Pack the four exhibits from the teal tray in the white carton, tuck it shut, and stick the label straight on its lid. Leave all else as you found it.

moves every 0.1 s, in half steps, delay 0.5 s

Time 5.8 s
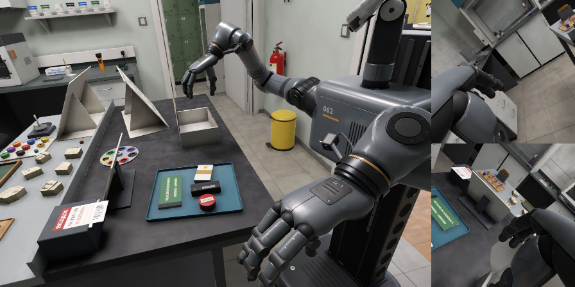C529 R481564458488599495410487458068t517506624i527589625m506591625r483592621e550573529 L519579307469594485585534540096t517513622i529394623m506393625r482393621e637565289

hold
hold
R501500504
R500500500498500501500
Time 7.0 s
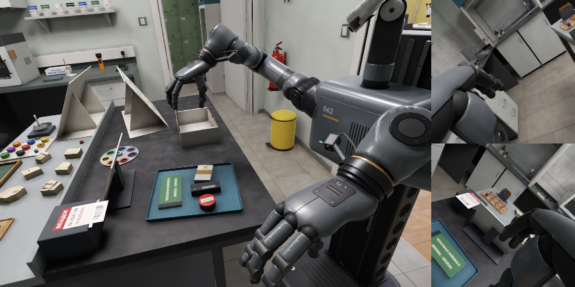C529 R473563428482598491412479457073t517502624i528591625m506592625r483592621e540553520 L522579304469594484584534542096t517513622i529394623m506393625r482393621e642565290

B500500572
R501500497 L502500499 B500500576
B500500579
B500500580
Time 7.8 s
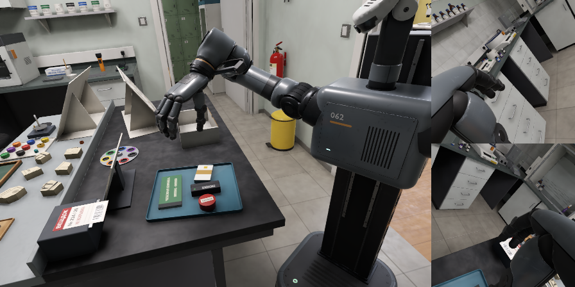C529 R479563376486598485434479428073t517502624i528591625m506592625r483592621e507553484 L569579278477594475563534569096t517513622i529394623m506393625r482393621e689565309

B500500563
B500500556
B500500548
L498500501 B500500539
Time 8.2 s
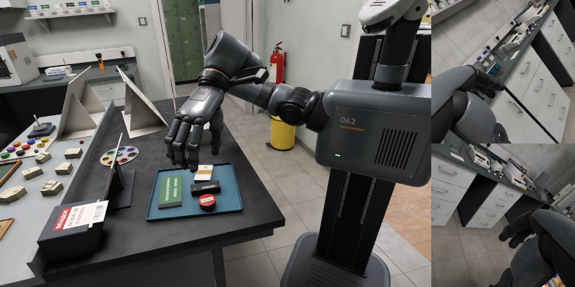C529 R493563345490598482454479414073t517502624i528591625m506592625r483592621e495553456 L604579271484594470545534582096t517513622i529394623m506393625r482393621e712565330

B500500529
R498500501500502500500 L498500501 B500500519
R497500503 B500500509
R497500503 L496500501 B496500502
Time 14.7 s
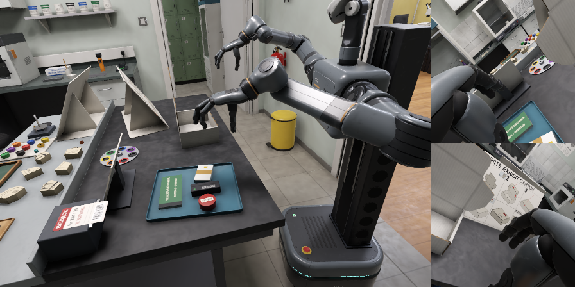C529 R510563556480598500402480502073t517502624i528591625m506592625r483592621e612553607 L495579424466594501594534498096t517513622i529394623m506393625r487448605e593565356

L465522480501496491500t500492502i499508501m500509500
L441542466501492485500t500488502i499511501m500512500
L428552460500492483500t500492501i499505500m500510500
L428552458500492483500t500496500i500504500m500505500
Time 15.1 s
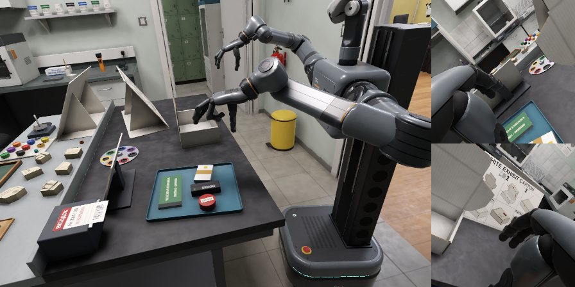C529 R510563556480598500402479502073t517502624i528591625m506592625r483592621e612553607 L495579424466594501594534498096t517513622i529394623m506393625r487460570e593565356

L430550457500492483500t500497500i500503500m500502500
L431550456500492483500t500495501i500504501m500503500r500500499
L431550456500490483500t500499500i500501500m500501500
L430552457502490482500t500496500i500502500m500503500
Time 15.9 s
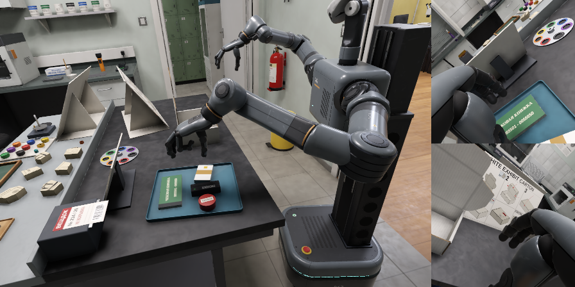C529 R510563556479598500402479502073t517502624i528591625m506592625r483592621e613554607 L469598408489599499599511508074t517498624i528408625m506408625r487460566e573578363

L502498499499498503500
hold
hold
L499528503t500502500i500499500m500498500
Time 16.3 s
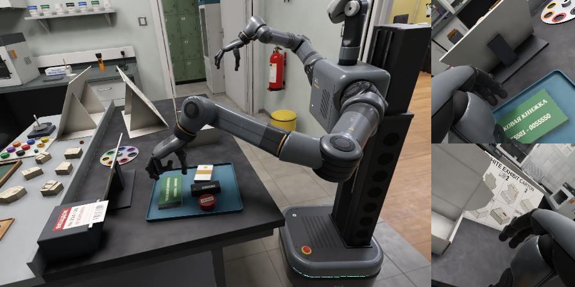C529 R510563556480598500402480502073t517502624i528591625m506592625r483592621e613554607 L457607401500600500599500512072t517496624i528408625m506408625r487460566e563582370

L498552505
L499556504500502500500
L500546500
L500534500
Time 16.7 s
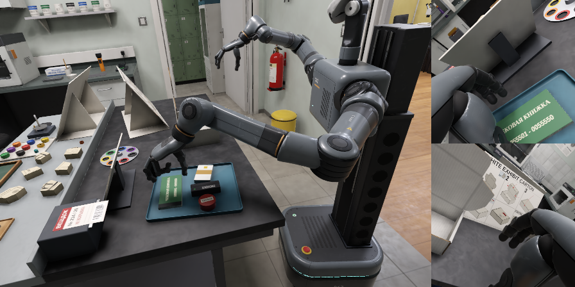C529 R510563556479598500402479502073t517502624i528591625m506592625r483592621e613554607 L457607401499600500599501513075t517499623i528407625m506407625r487460566e563582370

L500524500
L501512502
hold
hold
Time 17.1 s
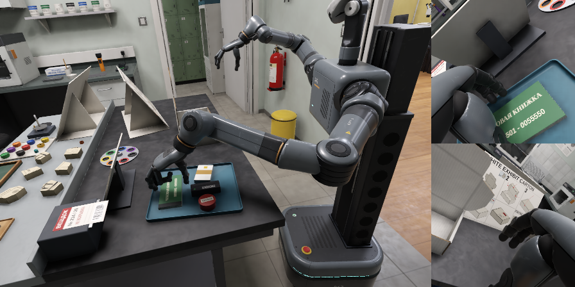C529 R510563556480598500402480502073t517502624i528591625m506592625r483592621e612554607 L456618401499600499599501512078t517501623i528406625m506405625r487460566e564586370

Lt500496500i500501499m500503500
Lt500490500i499507499m500509500
R500500500 Lt500486500i499511499m500512500
Lt500493500i499506500m500512500
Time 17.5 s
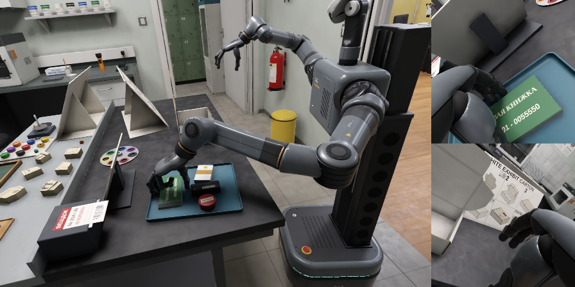C529 R510563556479598500402479502073t517502624i528591625m506592625r483592621e612553607 L456620401499600499599501513078t517501623i528406625m506405624r487460566e565588370

Lt501491501i500503501m500502500r500500499
Lt501484500i500505501m500504500r500500497
R497500499 Lt501478499i499509500m500506499
Lm500507499r500500497
Lt501479499i499510500m500509499r500500497
Lr500500497
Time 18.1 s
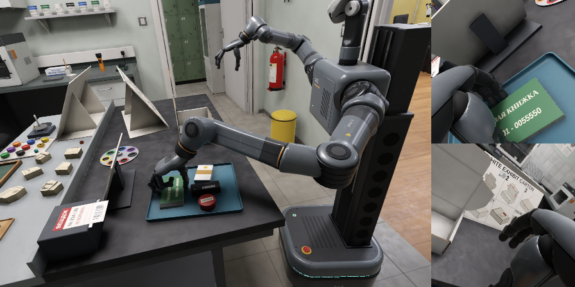C529 R510563556479598500402479502073t517502624i528591625m506592625r483592621e613554607 L456620402499600499599501513065t516496623i527414624m506414624r487460566e564588370

Lr500500497
L499506498
L499502498t502479498i499510499r500499497
L499492498
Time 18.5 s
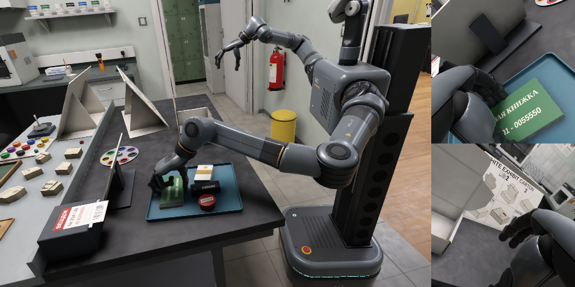C529 R510563556479598500402479502073t517502624i528591625m506592625r483592621e612553607 L457620402499600500599501513063t516493624i527414625m506414624r487460562e564587370

L499466498
L501440504r500499499
L515432524
L529440545500498500500
L541454566r500499499e499484498
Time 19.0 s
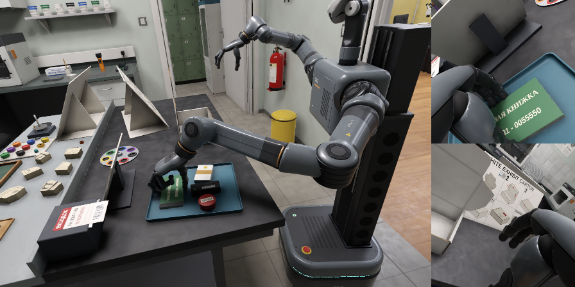C529 R510563556479598500402479502073t517502624i528591625m506592625r483592621e613553607 L457620402499600500599501513062t516493624i527414625m506414624r487459558e564587370

L550466582500498500500e494488502
L554474587500498500500e493494505
L555476589500498500500
L551476590502498499500
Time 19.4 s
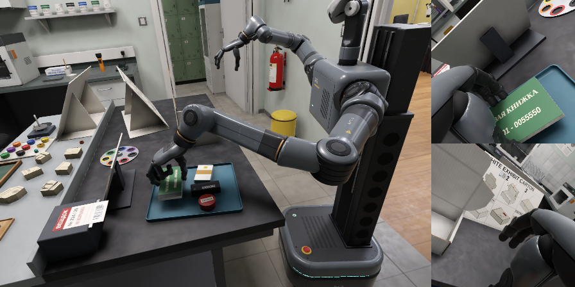C529 R510563556480598500402480502073t517502624i528591625m506592625r483592621e612553606 L459608405499600500599501513062t516493624i527414625m506413625r487458557e563583370

L547476590501498497500
L535482592499498498500
L521486596500498500500
L506490600502498499500
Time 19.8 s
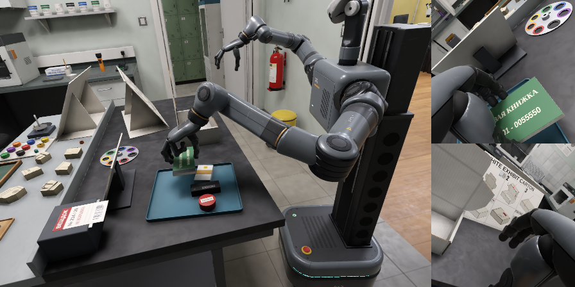C529 R510563556480598500402480502073t517502624i528591625m506592625r483592621e612553606 L470601422499600499599502515062t516493624i527414625m506413625r486457556e562582371

L493494600
L484498603500498500500e446486581
L480500605500496500500
L477500604
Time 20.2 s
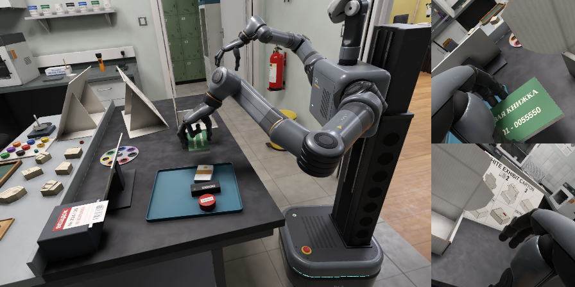C529 R510563556480598501402480502073t517502624i528591625m506592625r483592621e612553606 L479597442499600499599501516062t516493624i527414625m506413625r486457556e553582379

L478500605
L479500603500498500500
L479500603
L478500605503498501500
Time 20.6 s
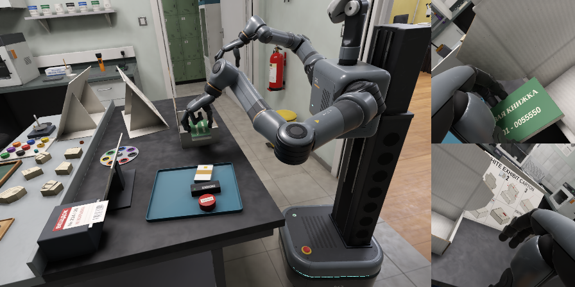C529 R510563556480598501402480502073t517502624i528591625m506592625r483592621e612553606 L477596465499600499598501518062t516493624i527414625m506413625r486457556e542580397

L480500598503498501500
L487500560e499482558
hold
hold
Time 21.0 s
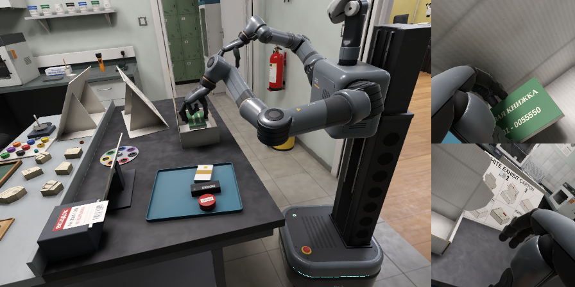C529 R510563556480598501402480502073t517502624i528591625m506592625r483592621e612553606 L472596488500600499598500520062t516493624i527414625m506413625r486457556e535577418

hold
hold
hold
L501500502
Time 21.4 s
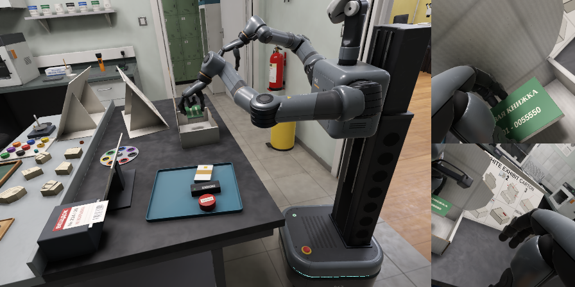C529 R510563557480598500402480502073t517502624i528591625m506592625r483592621e613553606 L468596505500600499598501521062t516493624i527414625m506413625r486457556e534574432

R502500499 L501500502
hold
hold
L500528500
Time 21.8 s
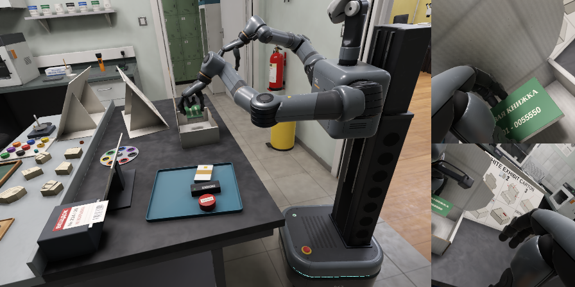C529 R510563556480598500402480502073t517502624i528591625m506592625r483592621e612554606 L468596504499600500598501521062t516493624i527414625m506413625r486457556e534574431

L502558499
L504570499
L503568497
L503564497
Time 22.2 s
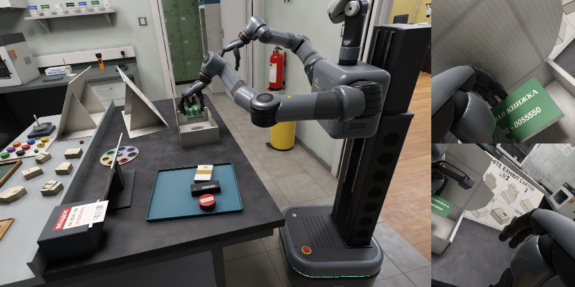C529 R510563556479598500402479502073t517502624i528591625m506592625r483592621e613554607 L468596504499600500598501521062t516493624i527414625m506413625r486457556e534574432

L504556499e502518493
L502540499e502514495
L499526498t502485499i499508500m500507499e500508500
L500512500t501495500i500503500m500502500e501506502
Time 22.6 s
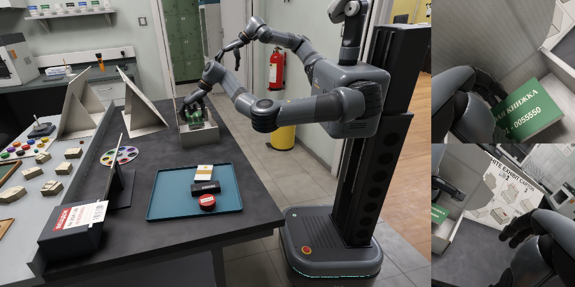C529 R510563556480598500402480502073t517502624i528591625m506592625r483592621e613554607 L468608504499600500598501521062t516493624i527414625m506413625r486457556e535582430

Lt500501500i500499500m500499500
Li500499500
Lt500501500i500498500m500498500
Lt500502500i500498500m500497500
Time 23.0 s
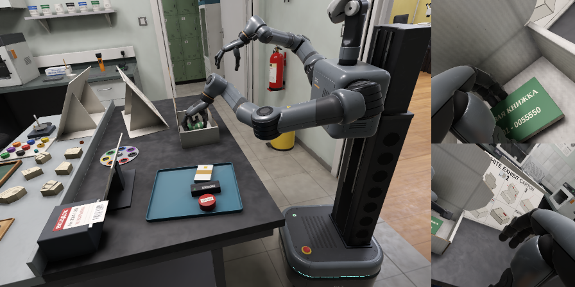C529 R510563556480598500402480502073t517502624i528591625m506592625r483592621e613554607 L469619504499600500598501521062t516493624i527414625m506413625r486457556e536585428

Lt500505500i501494500m500494500r500501502
Li500495500m500496500r500501505
Lt500503500r500502506
Lr500502506
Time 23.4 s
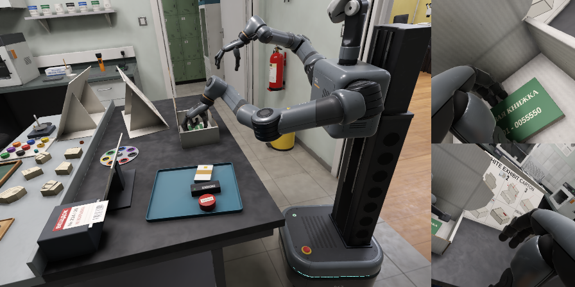C529 R510563556480598500402480502073t517502624i528591625m506592625r483592621e613554607 L469620504499600500598501521066t516495623i527413625m506412625r486457556e536586429

Lr500501505
Lr500500504
hold
hold
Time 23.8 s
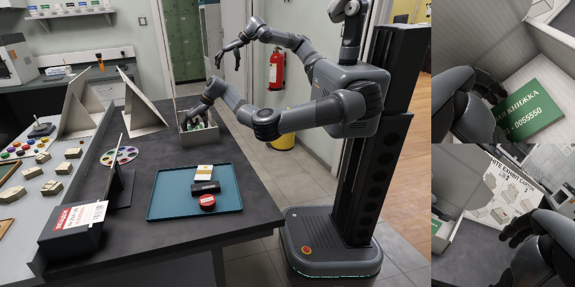C529 R510563556480598500402480502073t517502624i528591625m506592625r483592621e613554607 L469620504499600500598501521076t516499624i528407625m506407625r487459560e536586429

hold
hold
hold
L501500497
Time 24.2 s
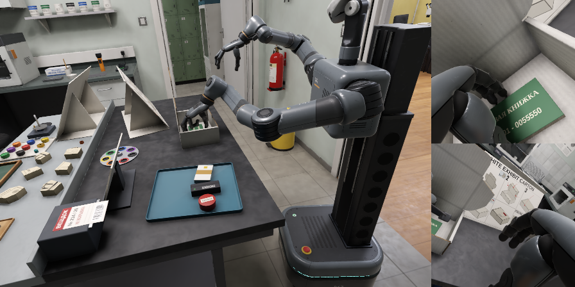C529 R510563556480598500402479502073t517502624i528591625m506592625r483592621e613554607 L469620504499600500598501521077t516500623i528407625m506407625r487460566e536586429

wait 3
L500452500
L499406498t501497500i500503500m500503500
L504394488i500502500m500501500
L508406469498504501500t501491501i500505501m500504500r500500499e494456477
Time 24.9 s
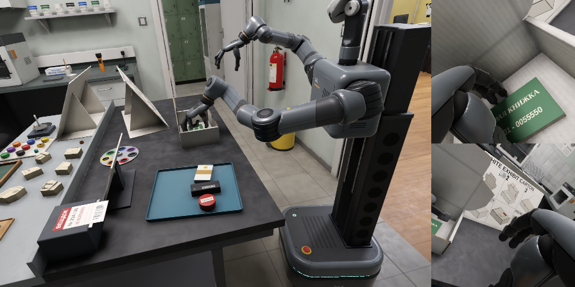C529 R510563556480598500402479502073t517502624i528591625m506592625r483592621e613554607 L469620504499600500598501521077t516500623i528407625m506407625r487460566e536586428

R499498498 L514438438498508501500t500498500i500501500m500501500r500500501
L518470407500510500500t500493500i500504500m500504500r500500499
L521490391502510499500t499502500i500500499m500501500r500500501
L523498390499512498500
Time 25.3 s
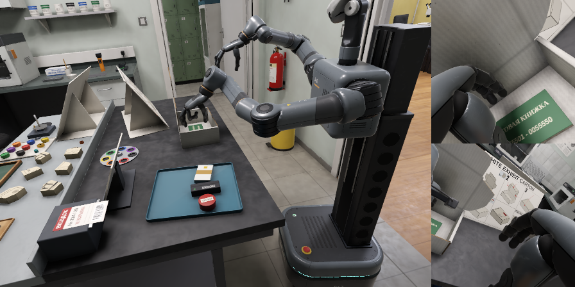C529 R510563556479598500402479502073t517502624i528591625m506592625r483592621e613554607 L469604503499600500598501521073t517498624i528409625m506409625r487460566e535579428

L525502391499512498500t500503500i500499500e537512394
L525502391500512500500
L523500390500512500500
R502500499 L523502390499510498500
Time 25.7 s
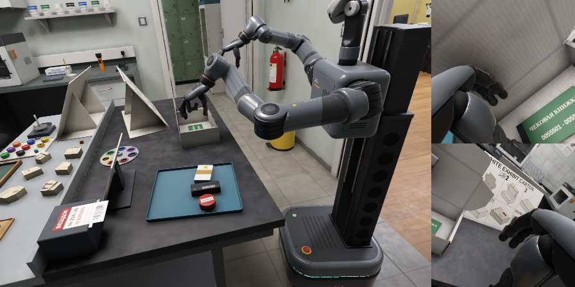C529 R510563556479598500402479502073t517502624i528591625m506592625r483592621e613554607 L473595485498600500599502515064t517492624i527412625m506412625r487460566e537579411

L521506391499510498500
L517510392497512499500
L512518396497512499500e578492426
L506528396500510500500
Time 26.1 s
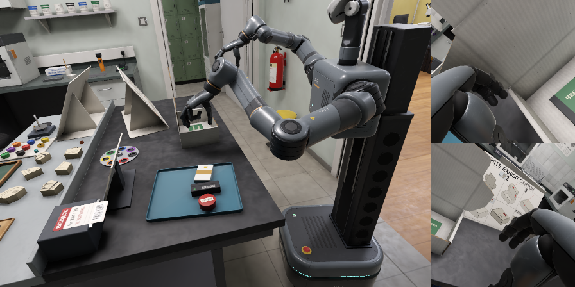C529 R510563556479598500402479502073t517502624i528591625m506592625r483592621e612554607 L478595461498600500600502505068t517495624i527411625m506411625r487460567e547582388

L501536396500510500500
L501538402499510498500
L500524441499506498500
R498500501 L500508481500502500500
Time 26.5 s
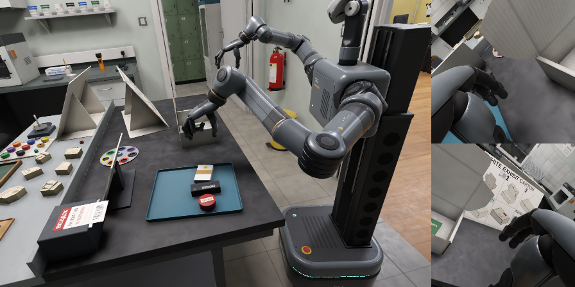C529 R510563556479598500402479502073t517502624i528591625m506592625r483592621e613554607 L482598438499600500600501496068t517495624i527411625m506411625r487460567e562582370

R499500503
hold
L501504502
L498526501
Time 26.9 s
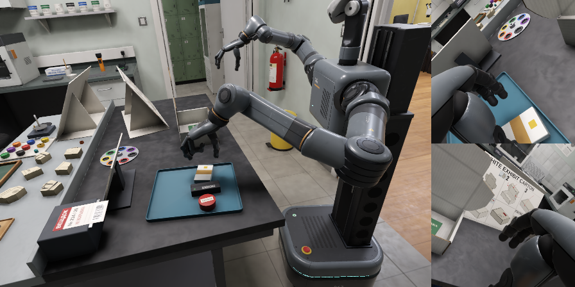C529 R510563556479598500402479502073t517502624i528591625m506592625r483592621e613554607 L483605419499600500599501490068t517495624i527411625m506411625r487460567e577580361

R499500498 L498550501
L500558500
L500550500
L500538500
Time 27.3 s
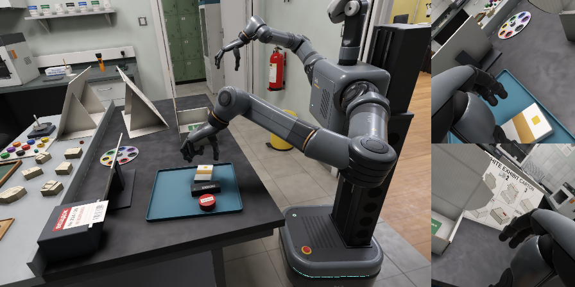C529 R510563556480598500402480502073t517502624i528591625m506592625r483592621e613554607 L482605419499600500599501490068t517495624i527411625m506411625r487460567e577580361

L500528500
L500514500
L500504500
hold
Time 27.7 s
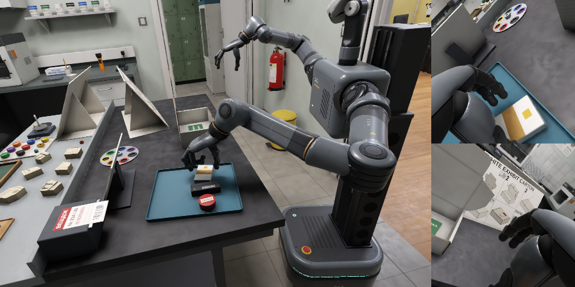C529 R510563556480598500402480502073t517502624i528591625m506592625r483592621e613553607 L482616419499600500599501490068t517495624i527411625m506411625r487460567e578584361

Lt500496500i499506500m500506500
Lt500490500i499511500m500511500
Lt500489500i499512500m500512500
Lt500490500i499506500m500507500
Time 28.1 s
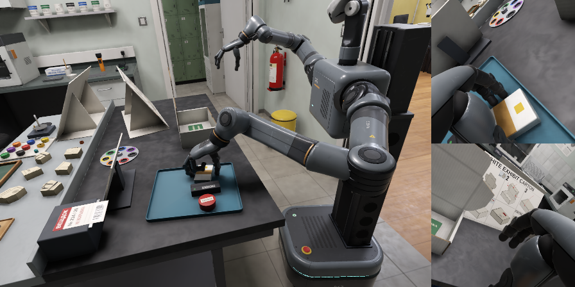C529 R510563556480598500402479502073t517502624i528591625m506592625r483592621e612553607 L482620419499600500599501490068t517495624i527411625m506411625r487460567e579586361

Lt500501500i500500499m500500499
Lt500496499i500502499m500502499r500500499
Lt501490499i500505500m500505499r500500497
Lt501487499i500506500m500506499
Lr500500497
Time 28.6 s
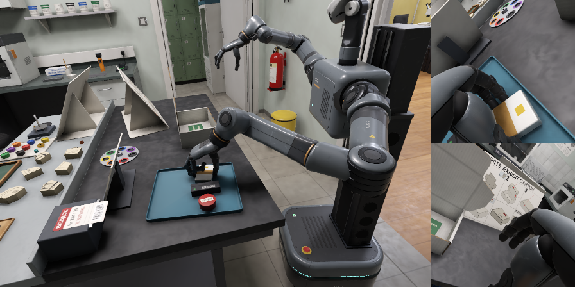C529 R510563556480598500402480502073t517502624i528591625m506592625r483592621e612553607 L482620419499600500599501490051t517488624i526421625m506421625r487460567e579586361

Lt501486498i499508499m500508498r500500497
Lr500500497
Lm500508499r500500497
hold
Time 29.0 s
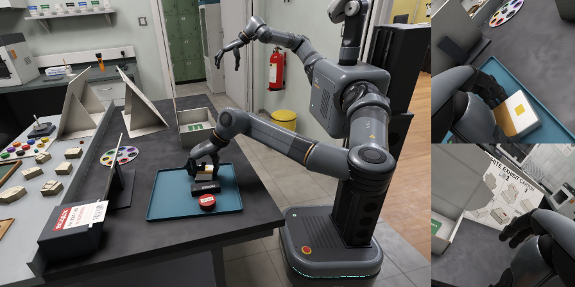C529 R510563556480598500402480502073t517502624i528591625m506592625r483592621e612553606 L482620419499600500599501490050t517488624i526421625m506421624r487460565e579586361

L500488500r500500497
L500470500
L500446506e488478502
L500424519r500499498e480472505
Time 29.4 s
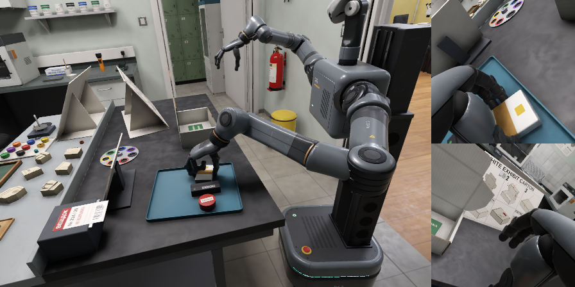C529 R510563556480598500402480502073t517502624i528591625m506592625r483592621e612553607 L482620419499600500599501490049t517487623i526422624m506422624r487460561e579586361

L503420544500496500500
L503436575500492500500
R501500502 L498454596500490500500r500498499
L494466604500490500500
